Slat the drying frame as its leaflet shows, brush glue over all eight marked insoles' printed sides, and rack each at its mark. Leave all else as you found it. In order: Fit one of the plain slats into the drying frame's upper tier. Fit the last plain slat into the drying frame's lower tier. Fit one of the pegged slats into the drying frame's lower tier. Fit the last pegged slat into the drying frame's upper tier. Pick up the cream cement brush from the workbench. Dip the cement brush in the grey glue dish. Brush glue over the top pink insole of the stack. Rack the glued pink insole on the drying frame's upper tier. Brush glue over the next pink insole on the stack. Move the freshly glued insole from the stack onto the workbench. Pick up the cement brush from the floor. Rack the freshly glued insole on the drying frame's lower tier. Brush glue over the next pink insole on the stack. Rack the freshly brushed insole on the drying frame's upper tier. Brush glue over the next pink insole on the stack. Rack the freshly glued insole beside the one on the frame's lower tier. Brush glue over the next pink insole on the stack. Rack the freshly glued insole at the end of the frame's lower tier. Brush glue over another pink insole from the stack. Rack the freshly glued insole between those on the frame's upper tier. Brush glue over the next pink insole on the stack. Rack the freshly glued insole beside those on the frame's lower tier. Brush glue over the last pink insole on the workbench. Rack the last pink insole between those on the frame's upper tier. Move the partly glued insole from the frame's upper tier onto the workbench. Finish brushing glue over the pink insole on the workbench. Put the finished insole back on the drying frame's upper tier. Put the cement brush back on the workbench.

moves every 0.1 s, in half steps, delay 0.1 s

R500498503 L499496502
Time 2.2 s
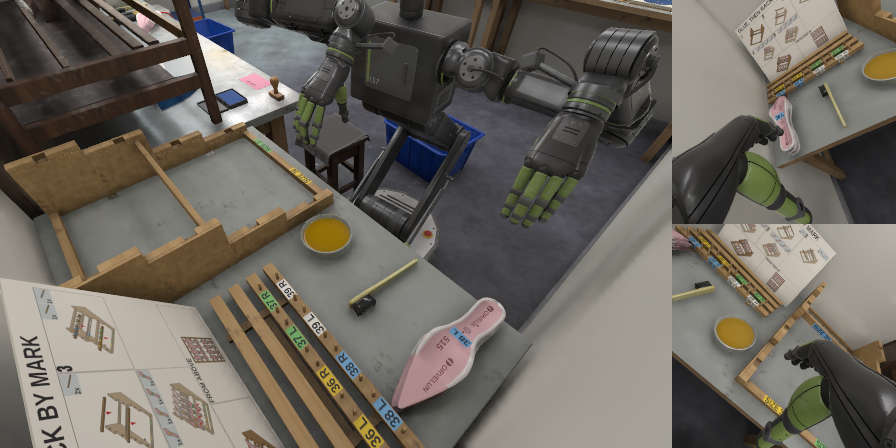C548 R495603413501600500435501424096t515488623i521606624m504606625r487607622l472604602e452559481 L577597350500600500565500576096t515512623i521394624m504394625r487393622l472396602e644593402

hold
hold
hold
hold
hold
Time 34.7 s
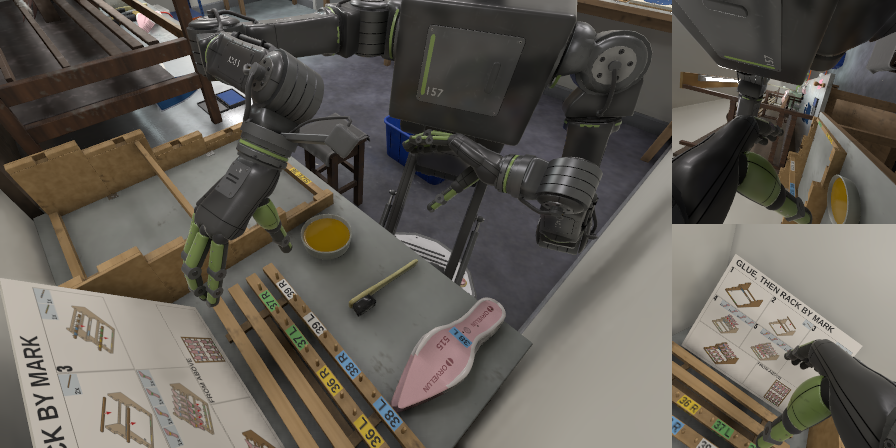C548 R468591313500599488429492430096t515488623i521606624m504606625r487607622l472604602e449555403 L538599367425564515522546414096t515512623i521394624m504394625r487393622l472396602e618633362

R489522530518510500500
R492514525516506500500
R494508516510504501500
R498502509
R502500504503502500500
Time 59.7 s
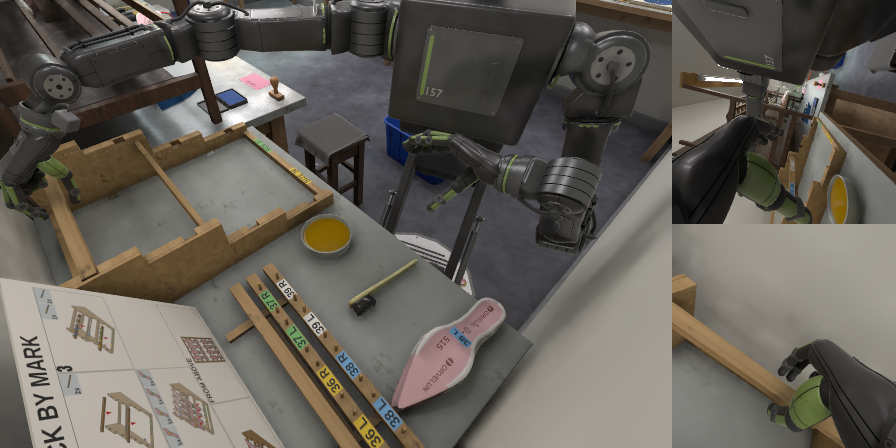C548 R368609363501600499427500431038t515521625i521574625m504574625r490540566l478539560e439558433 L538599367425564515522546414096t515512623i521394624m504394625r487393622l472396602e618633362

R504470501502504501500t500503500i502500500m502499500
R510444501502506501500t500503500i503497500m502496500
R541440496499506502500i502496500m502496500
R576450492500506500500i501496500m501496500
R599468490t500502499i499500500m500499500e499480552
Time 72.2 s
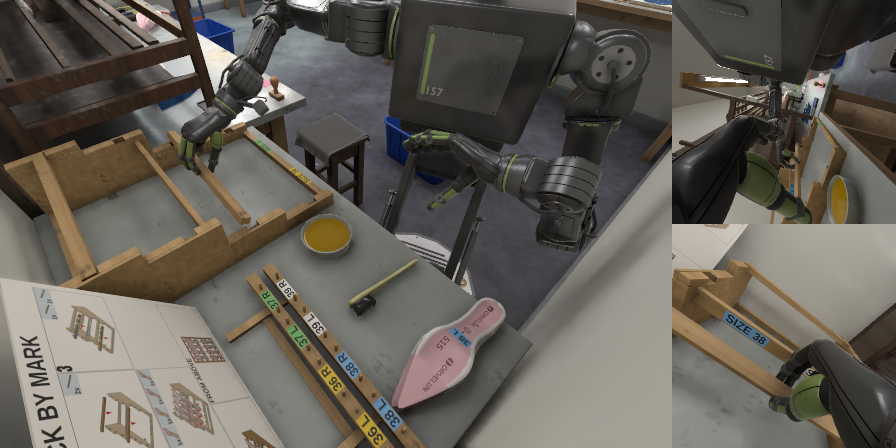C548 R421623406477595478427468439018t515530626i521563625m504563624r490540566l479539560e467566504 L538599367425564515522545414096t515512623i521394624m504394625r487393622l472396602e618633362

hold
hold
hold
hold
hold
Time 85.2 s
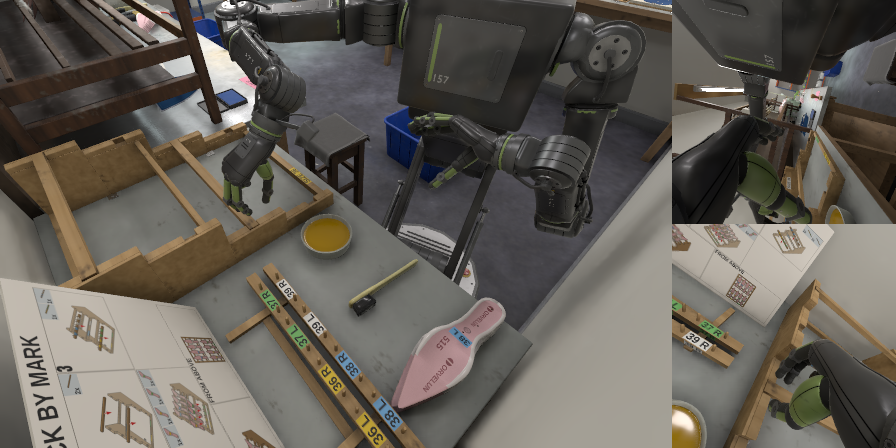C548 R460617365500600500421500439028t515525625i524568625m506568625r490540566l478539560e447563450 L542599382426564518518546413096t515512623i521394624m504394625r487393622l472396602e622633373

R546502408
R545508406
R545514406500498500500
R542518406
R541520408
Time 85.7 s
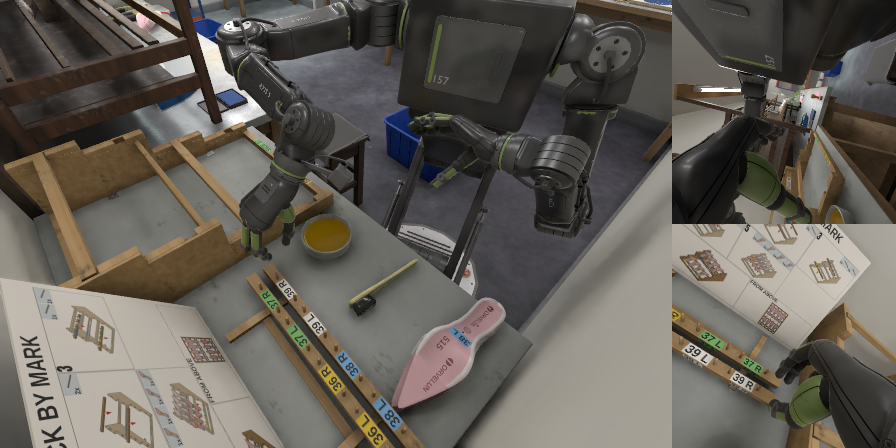C548 R472621339500600501421501438028t515525625i524568625m506568625r490540566l478539559e456565422 L542599382426564518518546413096t515512623i521394624m504394625r487393622l472396602e622634373

R539522407e553512418
R538522408497498500500e558512421
R538522405e567516423
R536524410e577518421
R533520417e579514431
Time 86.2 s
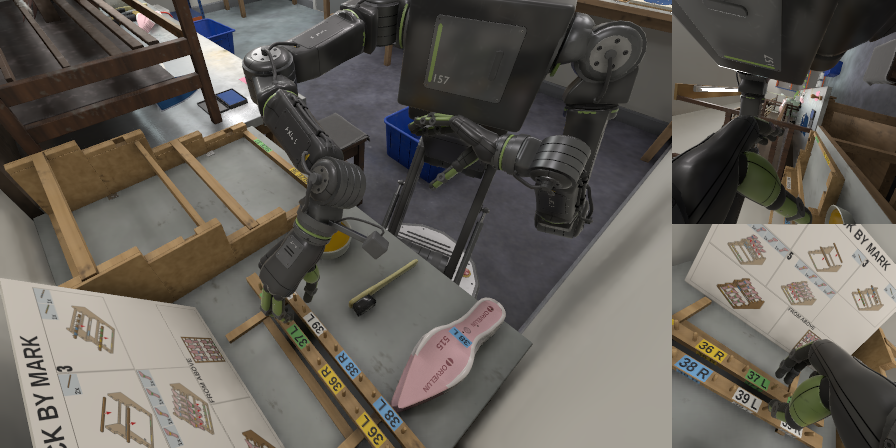C548 R482628313501600501422501438028t515525625i524568625m506568625r490540566l478539559e474569400 L543599382426564518518546413096t515512623i521394624m504394625r487393622l472396602e622633373

R529518427499498502500
R519510450
R510506474
R502500491
hold
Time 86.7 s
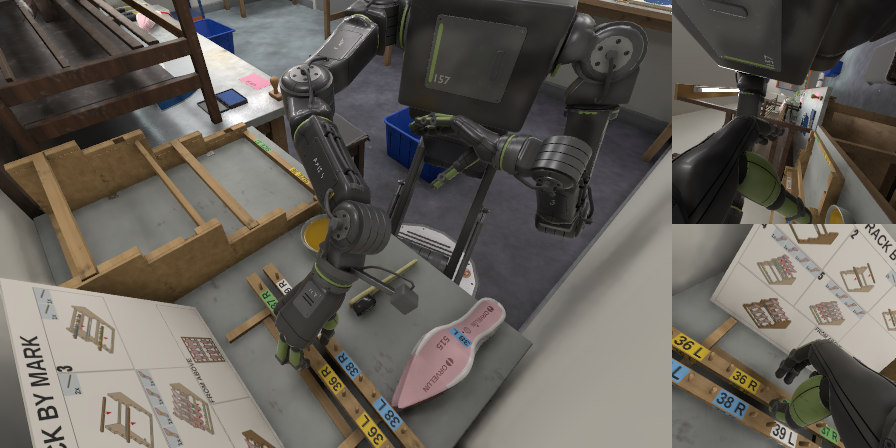C548 R487631301500600501422500437028t515525625i524568625m506568625r490540566l478539559e487571391 L543599382426564518518546413096t515512623i521394624m504394625r487393622l472396602e622633373

hold
R499498502
hold
hold
hold
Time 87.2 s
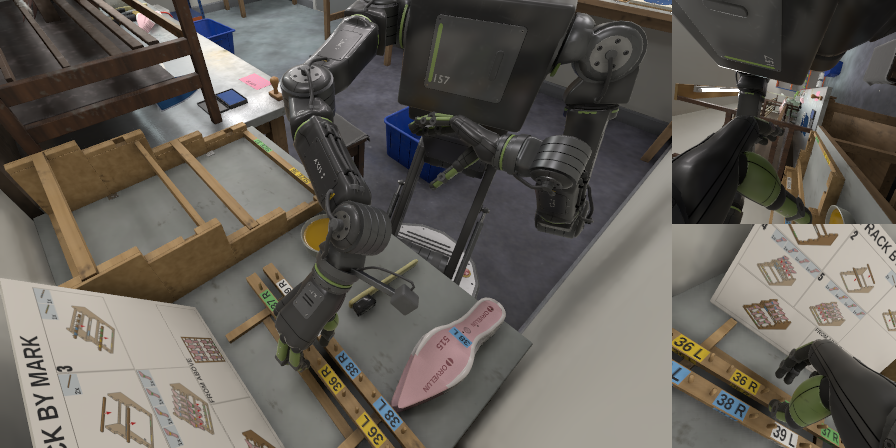C548 R487631301500600500422500437028t515525625i524568625m506568625r490540566l478539559e487571391 L543599382426564518518546413096t515512623i521394624m504394625r487393622l472396602e622633374

hold
R499498504
R498498506 L500498503
hold
hold
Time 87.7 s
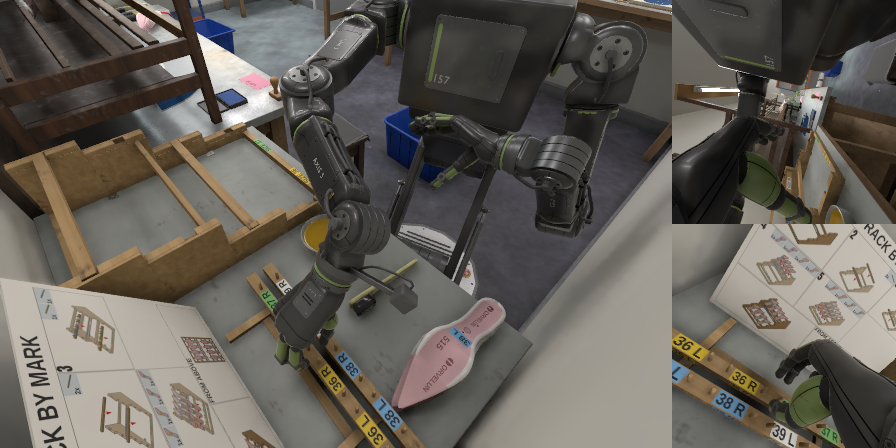C548 R487631301500600500422500437028t515525625i524568625m506568625r490540566l478539559e486571391 L543599382426564518518546413096t515512623i521394624m504394625r487393622l472396602e622633374

hold
hold
hold
hold
R500496503
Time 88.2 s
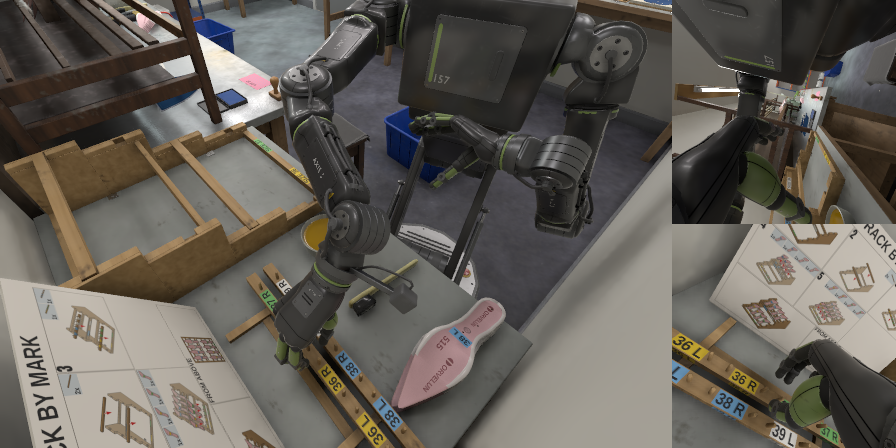C548 R487631301500600500422500437028t515525625i524568625m506568625r490540566l478539559e486571391 L543599382426564518518546413096t515512623i521394624m504394625r487393622l472396602e622633374

hold
hold
hold
hold
hold
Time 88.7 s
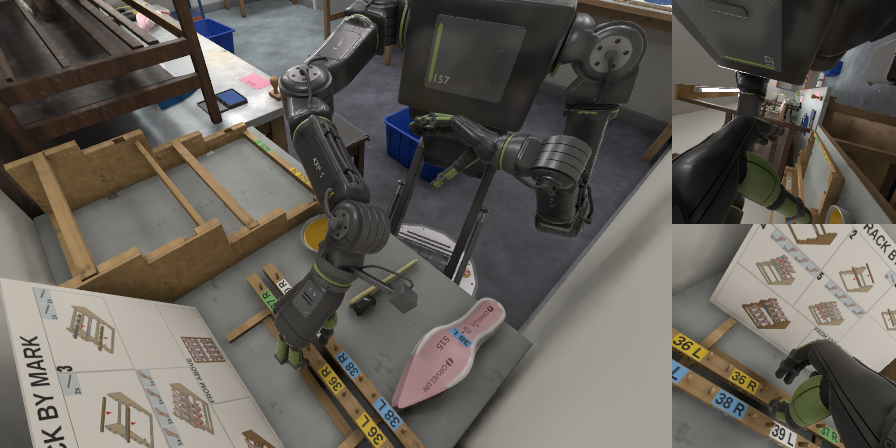C548 R487631301500600500422500437028t515525625i524568625m506568625r490540566l478539559e486571391 L543599382426564518518546413096t515512623i521394624m504394625r487393622l472396602e622633374

hold
hold
hold
hold
hold
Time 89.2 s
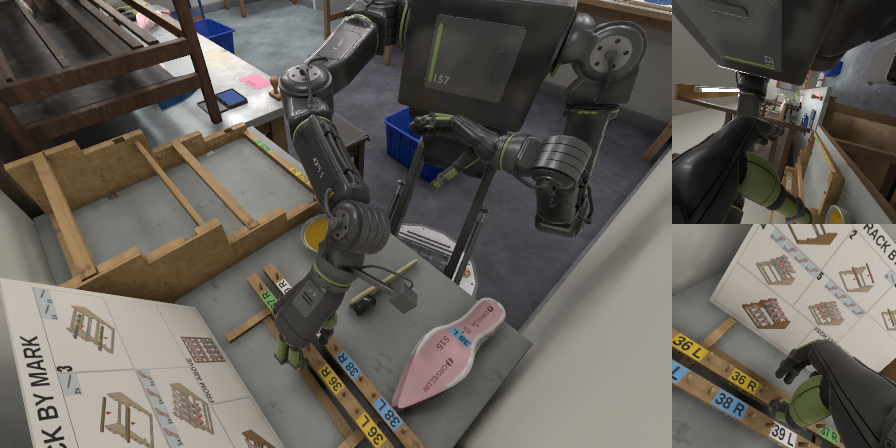C548 R487631301500600500422500437028t515525625i524568625m506568625r490540566l478539559e486571391 L543599382426564518518546413096t515512623i521394624m504394625r487393622l472396602e622633374

hold
hold
hold
hold
hold
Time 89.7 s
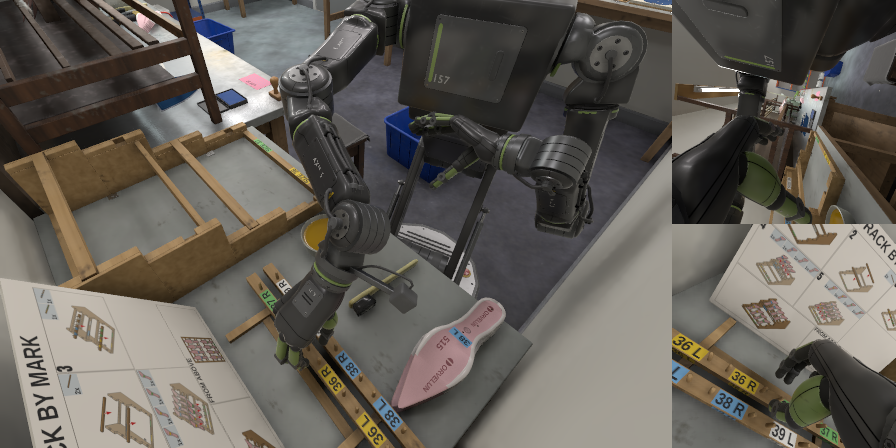C548 R487631301500600500422500437028t515525625i524568625m506568625r490540566l478539559e486571391 L543599382426564518518546413096t515512623i521394624m504394625r487393622l472396602e622633374

hold
hold
hold
hold
hold
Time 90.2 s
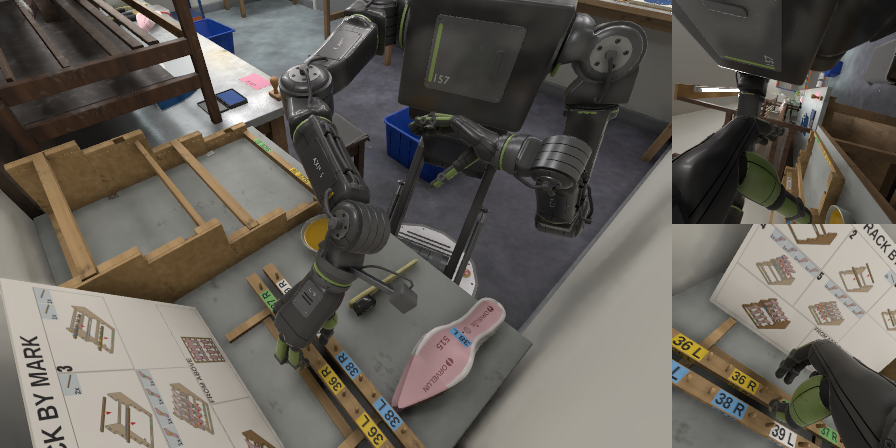C548 R487631301500600500422500437028t515525625i524568625m506568625r490540566l478539559e486571391 L543599382426564518518546413096t515512623i521394624m504394625r487393622l472396602e622633374

hold
hold
hold
hold
R499514502
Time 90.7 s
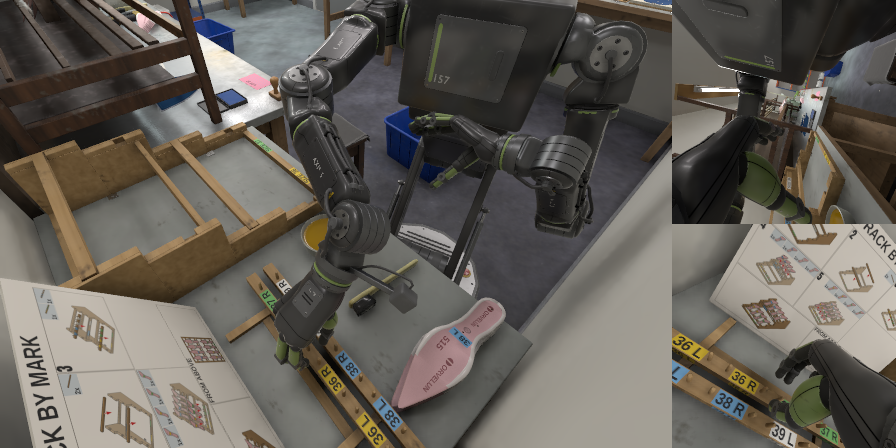C548 R487631301500600500422500437028t515525625i524568625m506568625r490540566l478539559e486571391 L543599382426564518518546413096t515512623i521394624m504394625r487393622l472396602e622633374

R497530500
R498538499
R498536499
R494528498
R493518499
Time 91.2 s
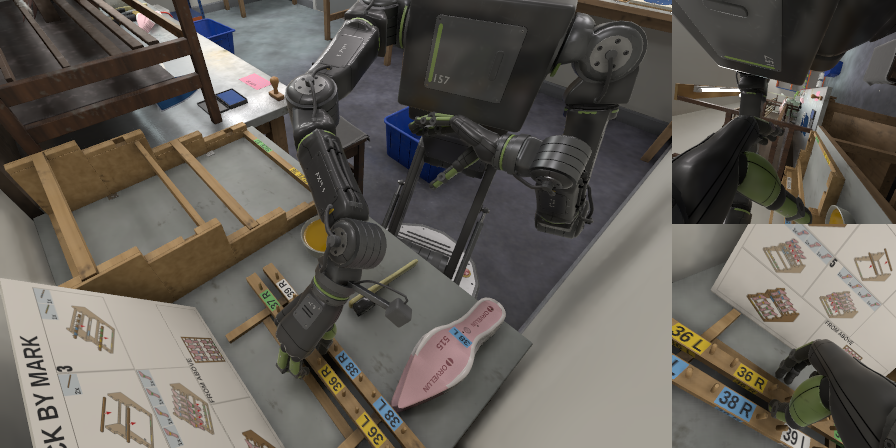C548 R486640301500600500422500437028t515525625i524568625m506568625r490540566l478539559e489576391 L543599382426564518518546413096t515512623i521394624m504394625r487393622l472396602e622633373

R496506499
hold
hold
R500498503
hold
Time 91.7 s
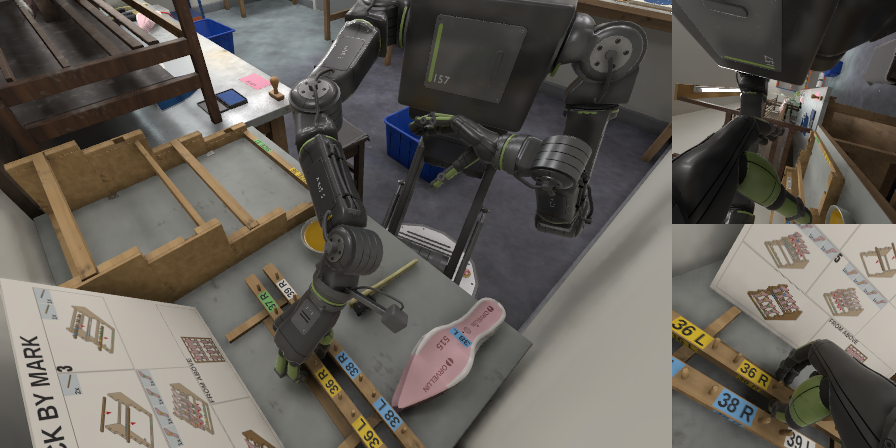C548 R485642300500600500422500437028t515525625i524568625m506568625r490540566l478539559e490577390 L543599382426564518518546413096t515512623i521394624m504394625r487393622l472396602e622633373

Rt501513500i497496500m498497500
hold
Rt502515499m498497500
Rt502516497m499498500
Rt502520495i500495500m499496500
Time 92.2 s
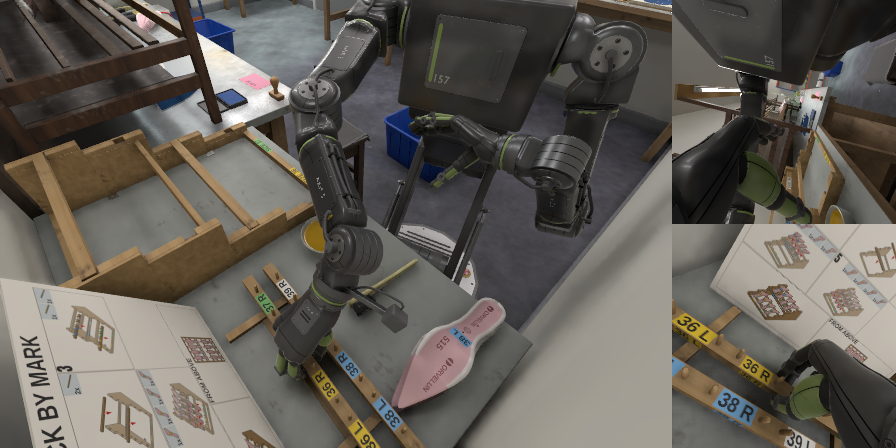C548 R485641300500600500422500437018t515534626i521567626m504567626r490540566l478539559e490577390 L543599382426564518518546413096t515512623i521394624m504394625r487393622l472396602e622633374

Rt502522493i500493499m499494499
Rt501519494i500491499m500491498
Rt500514495i500488497m501488496
Rt499511496m501487495
hold
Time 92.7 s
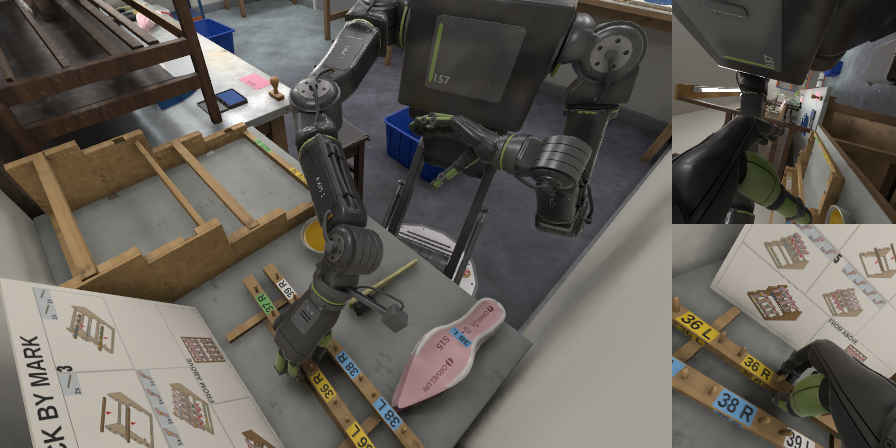C548 R485641300500600500422500437017t515535626i521567626m504566626r490540566l478539559e490577390 L543599382426564518518546413096t515512623i521394624m504394625r487393622l472396602e622633373

hold
hold
hold
R502474504
R505448507
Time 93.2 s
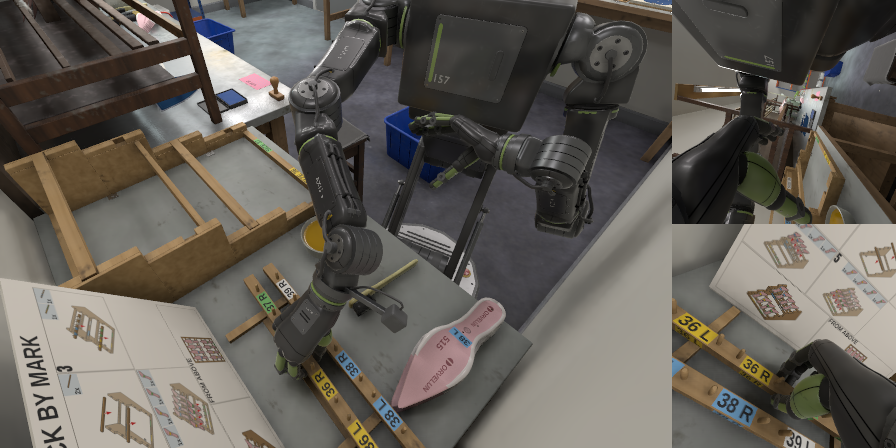C548 R485640300500600500422500437017t515533626i521565626m503565626r490540566l478539559e489576391 L543599382426564518518546413096t515512623i521394624m504394625r487393622l472396602e622633374

R521428518e472460508
R542428537500498500500e464458514
R556440554e463464518
R558454567501498498500e462478525
R524468579504498495500e449486538
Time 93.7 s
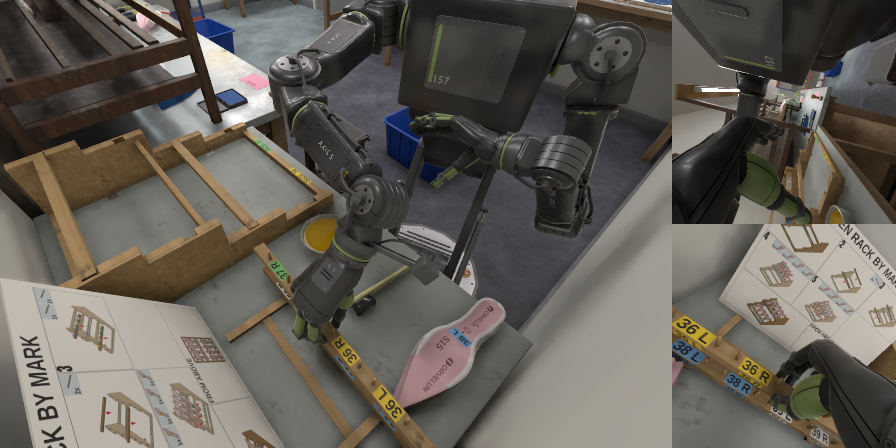C548 R496624311500600500423500436017t515533626i521565626m503564625r490540566l478539559e480567395 L543599382425564518518546413096t515512623i521394624m504394625r487393622l472396602e622633374

R482480588507498492500e433490556
R451492590507498492500e428494567
R439494588507500492500
R435496587508500491500
R435496584508500491500
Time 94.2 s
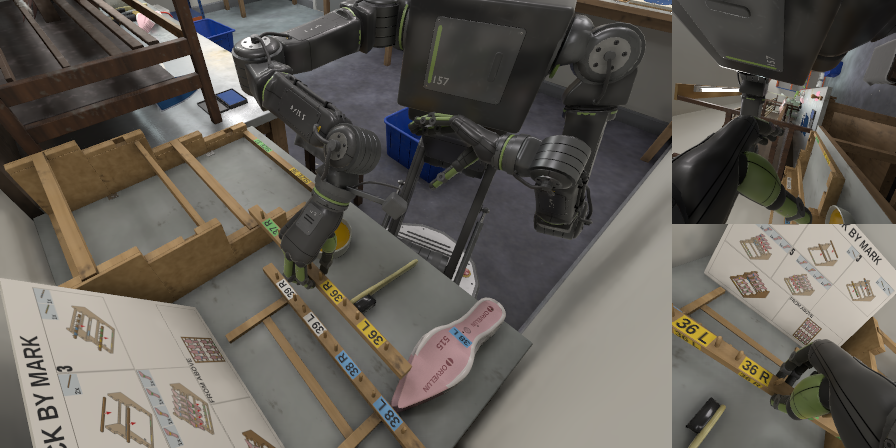C548 R485621334506600505424508436017t515533626i521565626m503564625r490540566l478539559e461566414 L542599382426564518518546413096t515512623i521394624m504394625r487393622l472396602e622634373

R435498584507500492500
R438498584507498492500e456494589
R436496585507500492500e462488592
R436496582505500491500
R436498582507500492500
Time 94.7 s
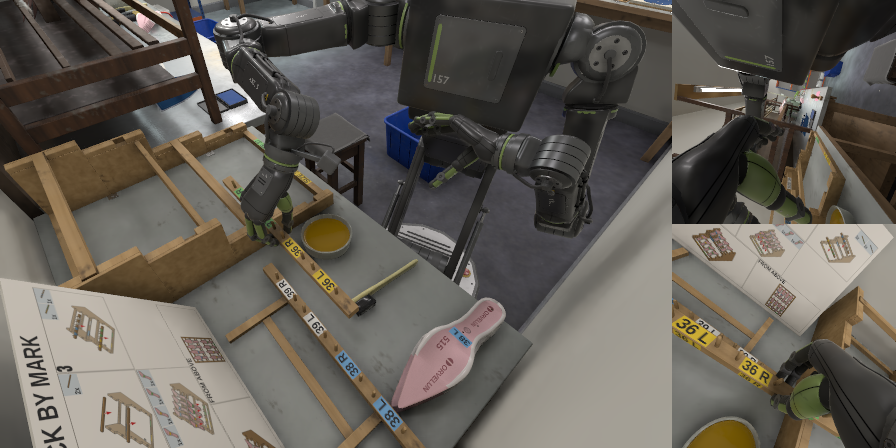C548 R467621357514598510425517436017t514533626i521565626m503564625r490540566l478539559e449565439 L542599382426564518518546413096t515512623i521394624m504394625r487393622l472396602e622634373

R437496581507500492500
R439496582507500492500
R439496582507500492500
R440496583505500494500
R445498587505500494500
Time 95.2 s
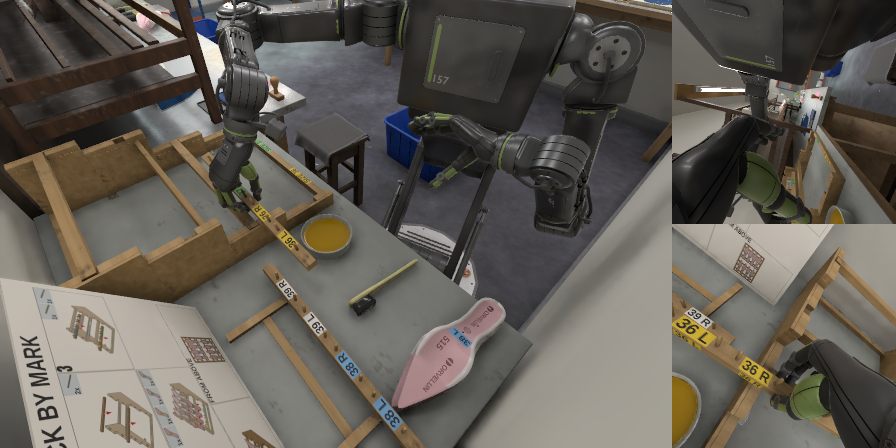C548 R450621380521596516427526437017t514533626i521565626m503564625r490540566l478539559e447564464 L542599382426564518518546413096t515512623i521394624m504394625r487393622l472396602e622634373

R457502592505500494500
R468504597504500495500
R484508600
R497512604
R506514603
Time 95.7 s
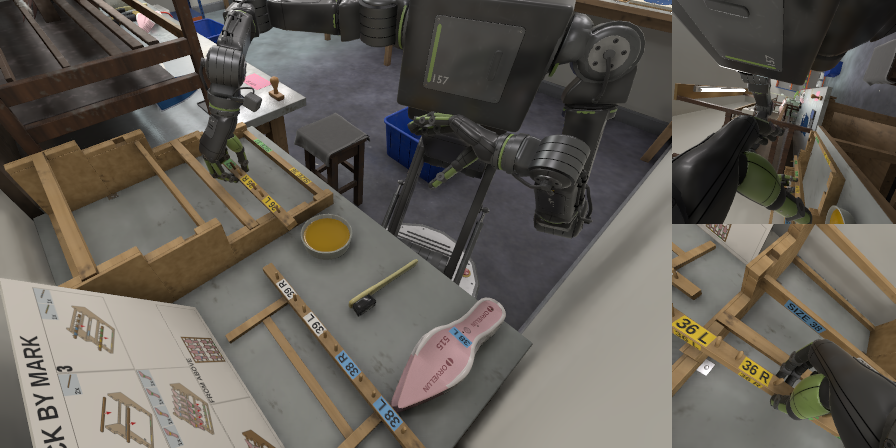C548 R443623407525595518428531438017t514533626i521565626m503564625r490540566l478539559e453562490 L542599382426564518518546413096t515512623i521394624m504394625r487393622l472396602e622634373

R511514597
R521518582
R530522566e541492560 Le500498500
R532522549
R528516532
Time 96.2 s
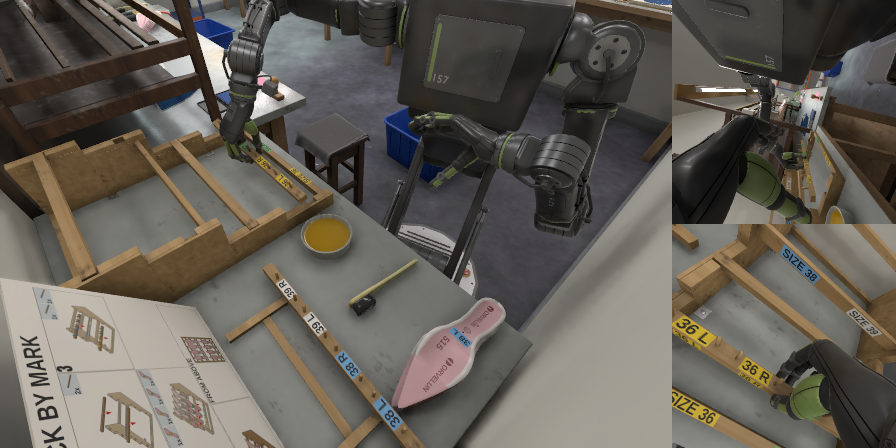C548 R448628428524595518428530438017t514533626i521565626m503564625r490540566l478539559e464559509 L542599382426564518518546413096t515512623i521394624m504394625r487393622l472396602e622633373

R518510519501500498500
hold
hold
hold
hold
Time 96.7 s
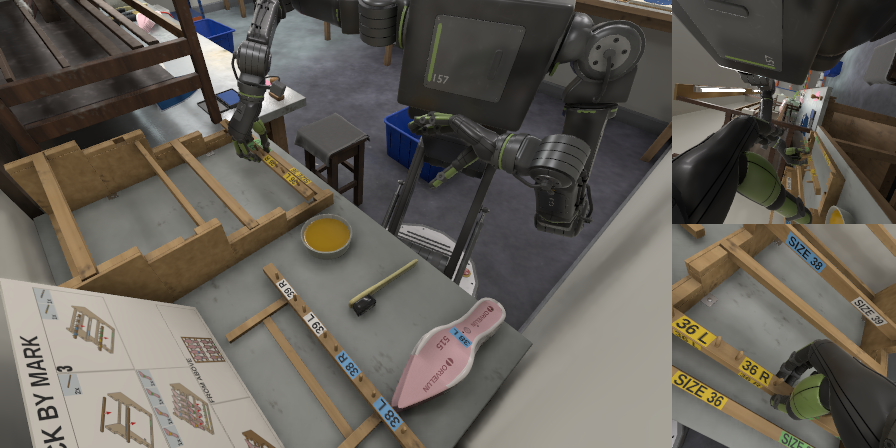C548 R450630431525595519428531438017t514533626i521565626m503564625r490540566l478539559e466558511 L542599382426564518518546413096t515512623i521394624m504394625r487393622l472396602e622633373

hold
R503498497
hold
hold
hold
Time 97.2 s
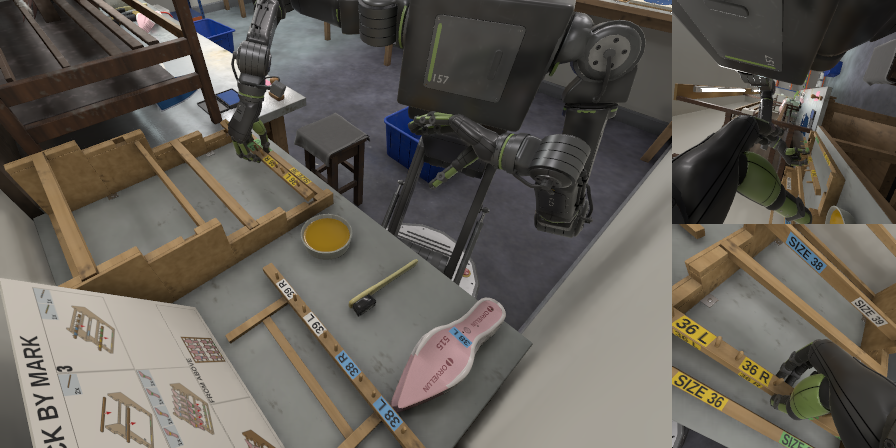C548 R450630431525595519428531438017t514533626i521565626m503564625r490540566l478539559e465558511 L542599382426564518518545413096t515512623i521394624m504394625r487393622l472396602e622633373

hold
hold
hold
hold
hold
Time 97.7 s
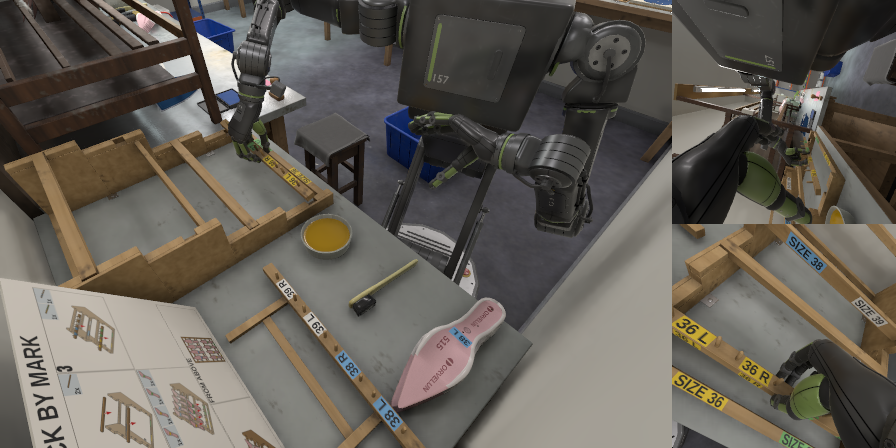C548 R450630431525595519428531438017t514533626i521565626m503564625r490540566l478539559e465558511 L542599382426564518518545413096t515512623i521394624m504394625r487393622l472396602e622633373

hold
hold
hold
hold
hold
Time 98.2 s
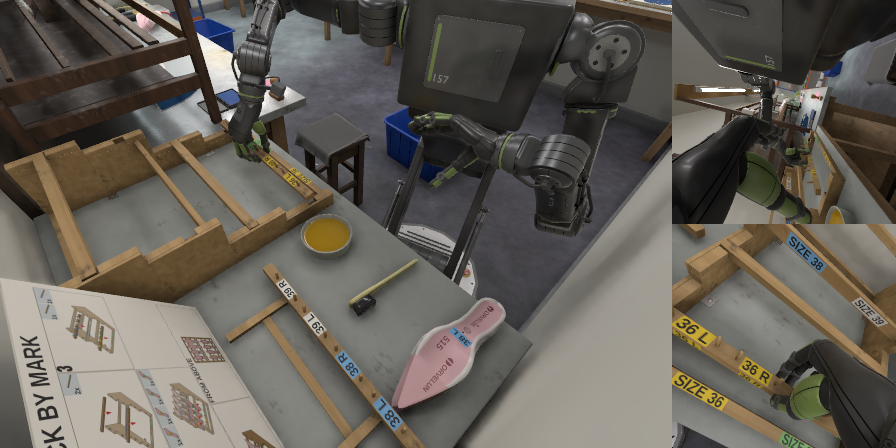C548 R450630431525595519428531438017t514533626i521565626m503564625r490540566l478539559e465558511 L542599382426564518518545413096t515512623i521394624m504394625r487393622l472396602e622633373

hold
hold
hold
hold
hold
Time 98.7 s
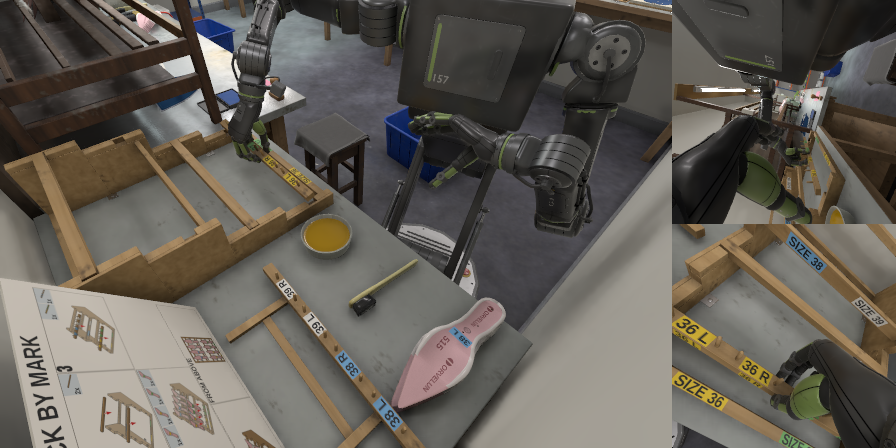C548 R450630431525595519428531438017t514533626i521565626m503564625r490540566l478539559e465558511 L542599382426564518518545413096t515512623i521394624m504394625r487393622l472396602e622633373

hold
hold
hold
hold
R506498500502500494500
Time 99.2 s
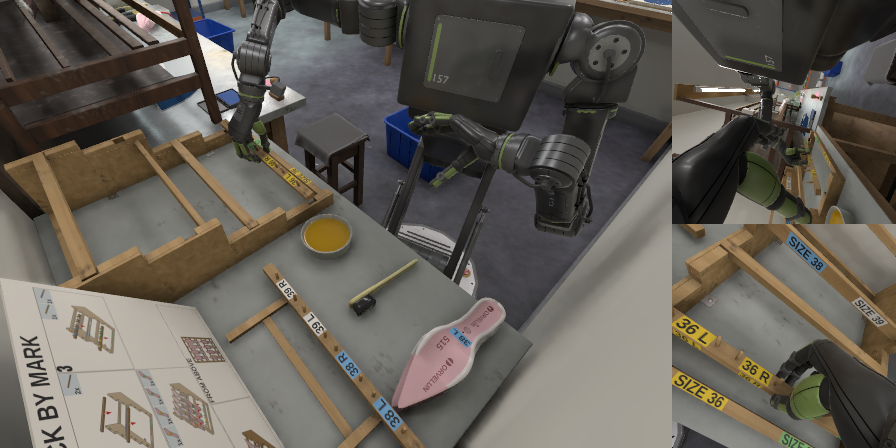C548 R450630431525595519428531438017t514533626i521565626m503564625r490540566l478539559e465558511 L542599382426564518518545413096t515512623i521394624m504394625r487393622l472396602e622633373

R510498498505498488500
R507504498502498491500
R504510498
R503512500
R502508501
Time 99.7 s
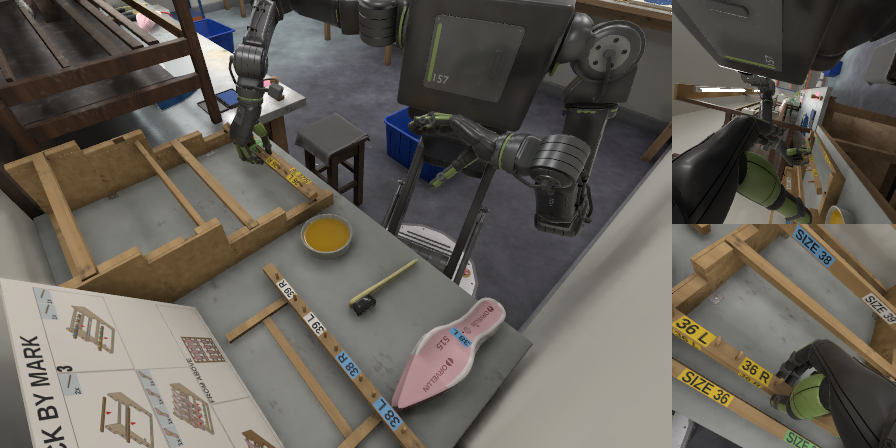C548 R452632431530593520430536438017t514533626i521565626m503564625r490540566l478539559e464558509 L542599382426564518518545413096t515512623i521394624m504394625r487393622l472396602e622633373

R498502506
R493498508
R495498506
R497502503502500501500
R500504500504500501500
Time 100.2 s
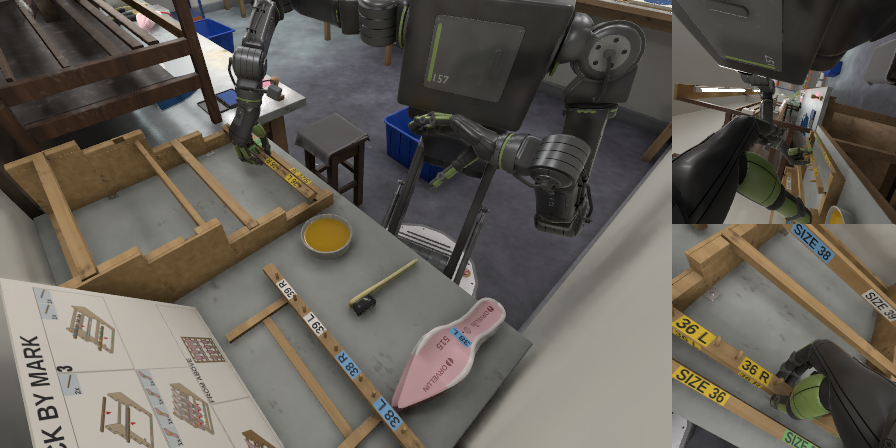C548 R451633432530593521430536438017t515533626i521565626m504564625r490540566l478539559e465558510 L543599382426564518518546413096t515512623i521394624m504394625r487393622l472396602e622633373

R501504498503500503500
R498502496498500506500
R500502494494500510500
R503500497487502518500
R504502501482502524500
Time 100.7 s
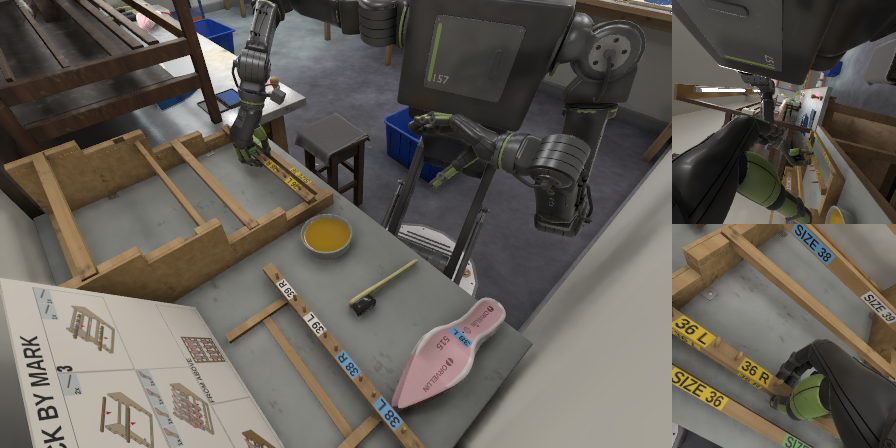C548 R450634431523596517427528437017t514531626i521563625m504563625r490540566l478539559e466558511 L542599382426564518518545413096t515512623i521394624m504394625r487393622l472396602e622633373

R506506502480500523500t499510497m501503500
R507508504483500520500t499517495m501505501e526502528
R507510504487500515500t499519494m501506501e520502520
R506510502491500511500t499522493e512504511
R504506501t500525492m500499500e505500504
